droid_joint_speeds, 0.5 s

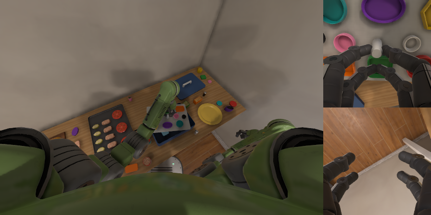R joints 62 -21 48 88 115 154 56, 240 -502 125, 0 0 -100, 100 -6 0, 67, tips 18 -42 147, 18 41 146, -18 42 146, -18 -42 146. L joints -34 2 35 81 105 165 55, 434 -41 153, 0 0 -100, -11 99 0, 11, tips 18 13 145, 18 -14 146, -18 -5 146, -18 4 146. Torso joints 744. Base. Head 0 60. Camera 99 -2 814, 49 0 -87, 0 -100 0

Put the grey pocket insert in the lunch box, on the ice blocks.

[0.00, 0.00, 0.00, 0.00, 0.00, 0.00, 0.00, 0.46, 0.000, 0.000, 0.000, 0.000, 0.000, 0.000, 0.000, 0.000, 0.000, 0.000, 0.000, 0.000, -0.07, -0.09, 0.10, -0.01, 0.00, -0.02, 0.51, 1.00, 0.000, 0.000, 0.000, 0.000, 0.000, 0.000, 0.000, 0.000, 0.000, 0.000, 0.000, 0.000, 0.000, 0.000, 0.000, 0.000, 0.00, 0.00]
